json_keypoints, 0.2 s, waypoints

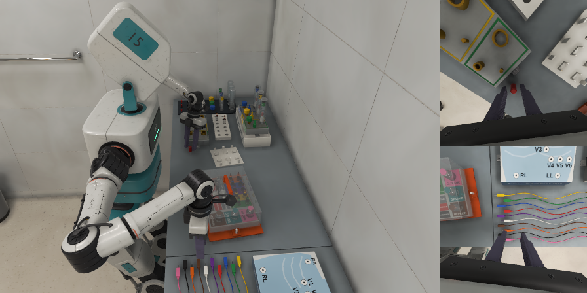R 340 -379 168, 0 0 -100, -2 -100 0, 39. L 228 347 28, -11 -18 -98, 85 -53 0, 37. Base. Camera 398 -1009 994, -1 82 -58, 100 3 2
{"right": {"points": [339.3, -378.8, 288.3, 340.5, -349.7, 168.3, 339.1, -408.3, 168.4]}, "left": {"points": [240.9, 368.5, 145.7, 252.1, 332.2, 28.4, 203.9, 362.1, 28.2]}, "base": [0.0, 0.0, 0.000]}

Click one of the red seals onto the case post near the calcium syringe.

{"right": {"points": [339.2, -378.9, 288.3, 340.4, -349.7, 168.3, 339.1, -408.4, 168.3]}, "left": {"points": [241.1, 369.0, 136.6, 236.5, 342.0, 19.3, 219.4, 352.3, 19.3]}, "base": [-0.1, 0.0, 0.000]}
